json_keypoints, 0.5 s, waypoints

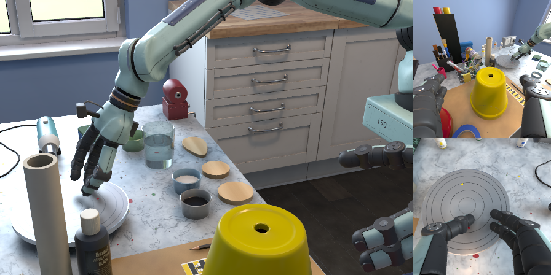R 891 -219 819, 48 2 -88, 5 -100 0, 32, tips 0 -28 176, 15 26 178, -15 28 179. L 614 288 1035, 80 -44 -41, -46 -88 5, 152, tips 0 92 177, 15 -91 178, -15 -91 178. Camera 972 693 1366, -32 -84 -45, -94 35 2
{"right": {"points": [833.8, -221.2, 924.6, 889.9, -192.5, 819.2, 892.4, -244.6, 819.2], "thumb": [0.0, -27.8, 176.4], "index": [15.2, 26.1, 178.2], "middle": [-15.2, 27.8, 179.2]}, "left": {"points": [517.6, 341.2, 1083.8, 573.5, 211.9, 1039.4, 653.5, 364.2, 1030.6], "thumb": [0.0, 92.1, 176.5], "index": [15.2, -90.6, 178.0], "middle": [-15.2, -90.6, 178.0]}}

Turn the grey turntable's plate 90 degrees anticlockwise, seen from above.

{"right": {"points": [826.7, -221.3, 951.9, 882.6, -185.6, 846.5, 885.7, -251.5, 846.5], "thumb": [0.0, -36.6, 176.4], "index": [15.2, 34.9, 178.2], "middle": [-15.2, 35.3, 178.3]}, "left": {"points": [517.4, 341.2, 1084.0, 573.4, 211.8, 1039.7, 653.3, 364.2, 1030.9]}}
